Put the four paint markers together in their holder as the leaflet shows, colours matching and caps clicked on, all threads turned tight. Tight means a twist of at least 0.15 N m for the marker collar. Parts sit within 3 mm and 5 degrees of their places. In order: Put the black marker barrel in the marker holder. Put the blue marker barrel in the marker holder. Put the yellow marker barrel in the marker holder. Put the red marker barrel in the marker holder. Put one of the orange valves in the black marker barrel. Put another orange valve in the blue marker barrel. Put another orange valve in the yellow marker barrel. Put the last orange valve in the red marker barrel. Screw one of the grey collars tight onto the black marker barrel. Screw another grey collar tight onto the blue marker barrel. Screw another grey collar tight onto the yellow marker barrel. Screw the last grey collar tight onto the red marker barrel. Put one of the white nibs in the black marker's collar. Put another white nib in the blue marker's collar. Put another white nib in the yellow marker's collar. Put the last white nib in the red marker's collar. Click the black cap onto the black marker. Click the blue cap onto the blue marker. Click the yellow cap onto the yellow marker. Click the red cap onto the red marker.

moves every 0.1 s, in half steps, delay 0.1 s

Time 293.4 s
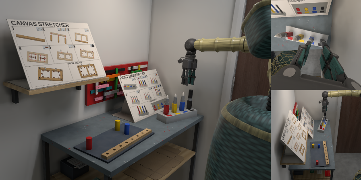C515 R583585634500600500585500553040e669519550

R420506427500498500500e469476493
R420514425e467480494
R420518425498498501503e464480495
R422522426e460482497
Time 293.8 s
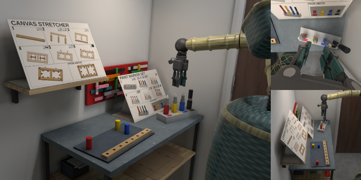C515 R568586620500600501584499554040e664515549

R423522428e457482496
R423524428e453484496
R423526428e449484497
R423528428500498500500e447486498
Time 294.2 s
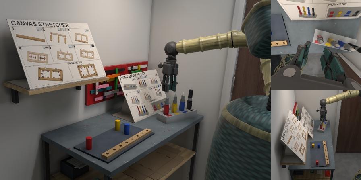C515 R549592603501600500584500554043e651510547

R423528428e443488497
R422528430e439488494
R423528428e437488493
R424528430501498502500e436490492
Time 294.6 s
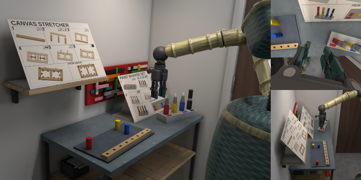C515 R531598587501600500583499555043e637507546

R423528428e433492490
R424528430e429494490
R422528430e426494489
R424530430498498501500e426498487
